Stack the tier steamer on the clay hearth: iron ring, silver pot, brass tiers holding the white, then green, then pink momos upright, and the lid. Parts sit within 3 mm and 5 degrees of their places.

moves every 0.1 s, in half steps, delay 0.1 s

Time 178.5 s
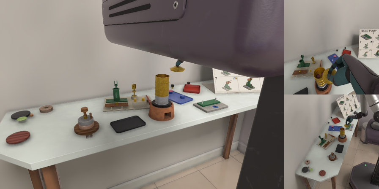C521 R536531412443581514524500597001t515536624i516560625m507545563r490543556l478542551e551406387

hold
hold
hold
hold
hold
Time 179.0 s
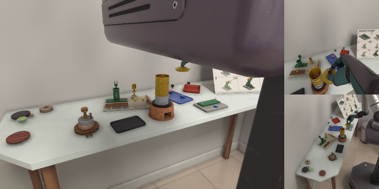C521 R540532413443581514524500597001t515536624i516560625m507545563r490543556l478542551e553406387

hold
R496500498
hold
hold
R499498497
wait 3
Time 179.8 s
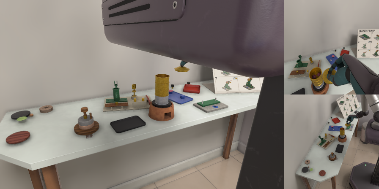C521 R539532413443581514524500597001t515536624i516560625m507545563r490543556l478542551e553406387

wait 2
R480502504
R460508509
R432514515e452512521
R419516520e441516524
R423518520
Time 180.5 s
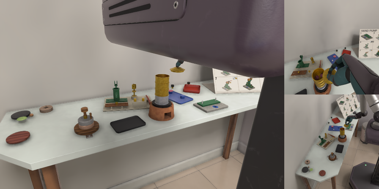C521 R534533414443581514524500597001t515536624i516560625m507545563r490543556l478542551e549407388

R438518516
R462518508
R483518503
R496516500
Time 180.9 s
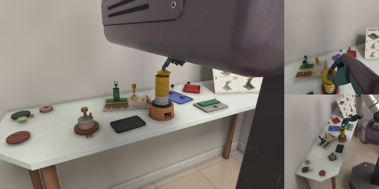C521 R522536418443581514524500597001t515536624i516560625m507545563r490543556l478542551e541410392

R501514498
R501510498
R501508498
R501506498
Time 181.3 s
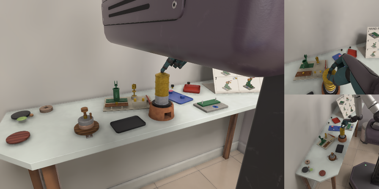C521 R522539418443581514524500597001t515536624i516560625m507545563r490543556l478542551e541413394

hold
hold
Rt501509497i501491497
R499498497t500503499i500497499
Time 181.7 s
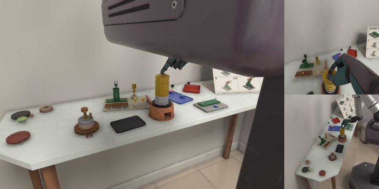C521 R522540418443581514524500597001t515536624i516560625m507545563r490543556l478542551e541414395

R499496497t500499500i500501500
R499494497t500497500i500503500
R501492498t500495500i500505500
R503486499t500491500i500508500m500498503r500498504l501498503
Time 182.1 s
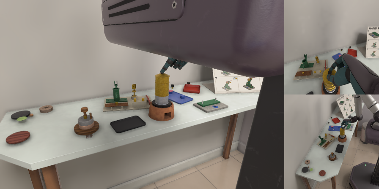C521 R522539418443581514524500597004t515534625i516562625m507545563r490543556l478542551e541413394

R508470497t500493500i499504500m500498505l500499503
R517452493m499499508r500498507l500499504
R542436487r500500504
R565430481m500500502r500500502
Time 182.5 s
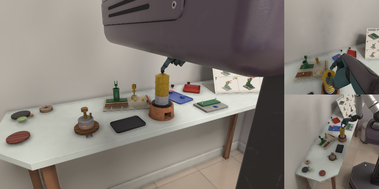C521 R523535418443581514524500597014t515526625i515568625m507543569r490541560l478541554e542409391

R580434479m500500502r500500502l500500502
R576446478m500500502
R553464484r500500502
Rm500501502r500500502l501499503
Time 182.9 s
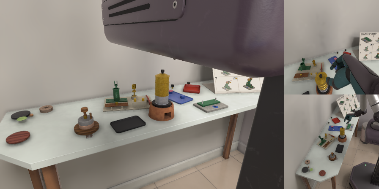C521 R534524415443581515524500597014t515526625i515568625m506543572r490541564l478540557e548398380

hold
Rl501499501
hold
hold
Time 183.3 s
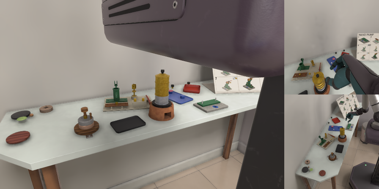C521 R538522414443581514524500597015t515526625i515568625m506543574r490541566l479539560e550396378

hold
hold
hold
hold
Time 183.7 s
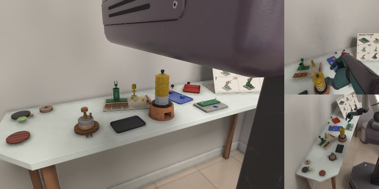C521 R538522414443581514524500597015t515526625i515568625m506543574r490541566l479539559e550396378

hold
hold
hold
hold
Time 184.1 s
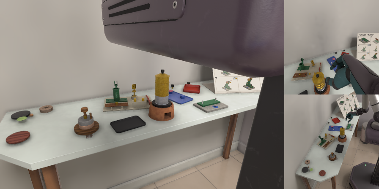C521 R538522414443581514524500597015t515526625i515568625m506543574r490541566l479539559e550396378

done
